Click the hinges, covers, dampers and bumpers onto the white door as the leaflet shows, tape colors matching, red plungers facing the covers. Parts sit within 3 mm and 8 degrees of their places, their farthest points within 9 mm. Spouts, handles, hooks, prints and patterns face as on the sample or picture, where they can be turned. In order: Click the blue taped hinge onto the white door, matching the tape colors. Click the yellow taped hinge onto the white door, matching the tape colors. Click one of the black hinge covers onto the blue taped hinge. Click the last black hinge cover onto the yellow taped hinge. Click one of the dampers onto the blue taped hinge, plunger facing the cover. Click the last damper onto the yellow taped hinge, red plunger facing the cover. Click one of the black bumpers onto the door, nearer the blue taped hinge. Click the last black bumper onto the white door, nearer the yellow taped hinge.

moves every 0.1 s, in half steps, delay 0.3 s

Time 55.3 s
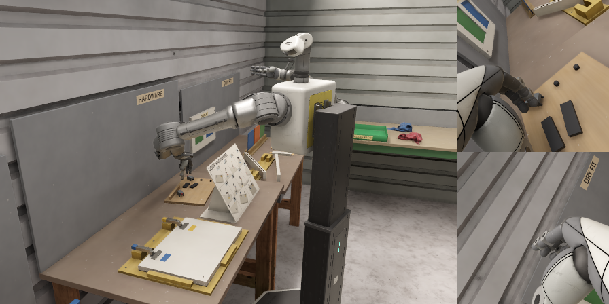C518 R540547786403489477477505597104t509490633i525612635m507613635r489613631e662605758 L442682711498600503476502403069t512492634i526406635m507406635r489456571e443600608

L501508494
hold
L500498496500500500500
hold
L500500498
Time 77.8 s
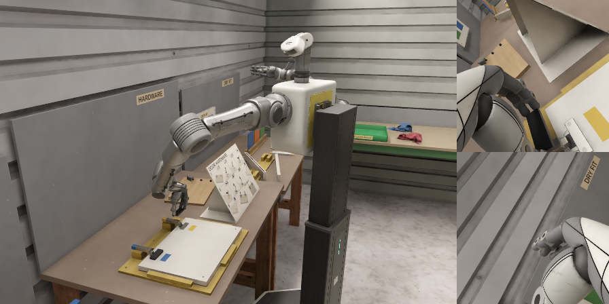C518 R540547785403489477477504597104t509490633i525612635m507613635r489613631e662605758 L449679597495600500466498406056t513486634i526414636m507414635r489453560e473573519

L502520500498500500500t498491499
L502506500t498491499
Lt498491499
Lt498491499
Lt498491499
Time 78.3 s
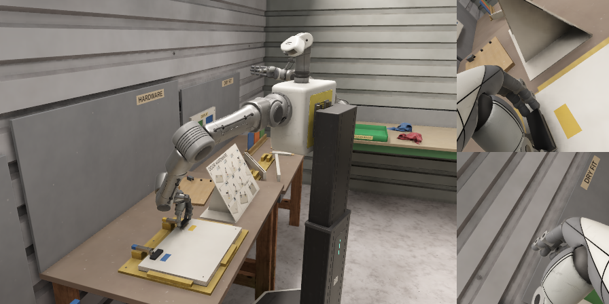C518 R540547785403489477477504597104t509490633i525612635m507613635r489613631e662605758 L452687594499600499467499406056t513486634i526414636m507414635r489453560e474578519

Lt498491499
L502500500t498491499
Lt498491499
Lt498491499
Lt498491499
Lt498491499
